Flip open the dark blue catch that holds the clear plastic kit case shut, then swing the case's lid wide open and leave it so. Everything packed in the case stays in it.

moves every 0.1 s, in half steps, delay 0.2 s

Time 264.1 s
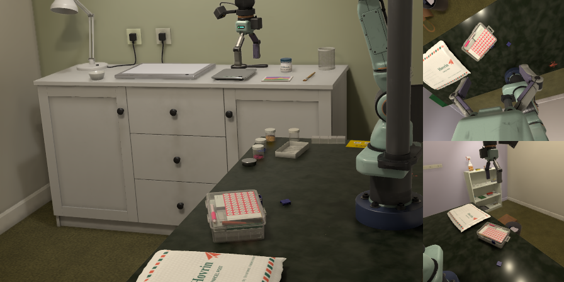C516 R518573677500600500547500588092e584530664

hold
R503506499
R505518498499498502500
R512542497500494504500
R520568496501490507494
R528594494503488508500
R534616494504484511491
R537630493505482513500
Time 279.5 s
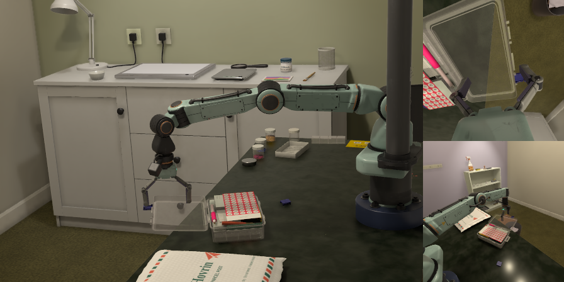C516 R464655658499600500400499494092e530592661

R567410504
R582420505
R588434507
R575452506
R555470505
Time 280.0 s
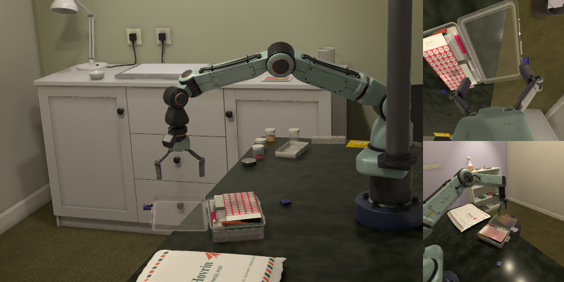C516 R475637659499600500400499494092e536569656

R532484502
hold
hold
hold
hold
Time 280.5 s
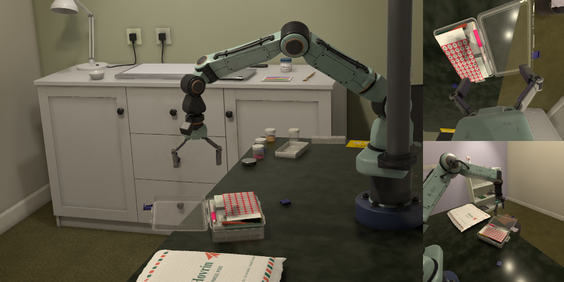C516 R484632659499600500400499494092e544557651

hold
hold
hold
hold
hold
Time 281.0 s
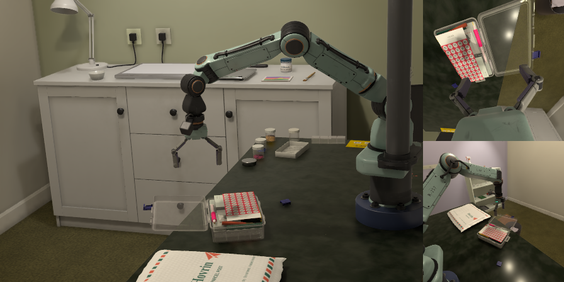C516 R484632659499600500400499494092e544557651

hold
hold
hold
hold
hold
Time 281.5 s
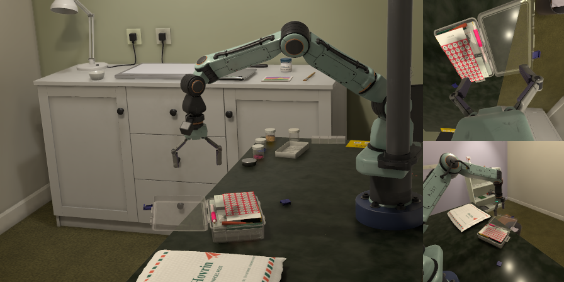C516 R484632659499600500400499494092e544557651

done
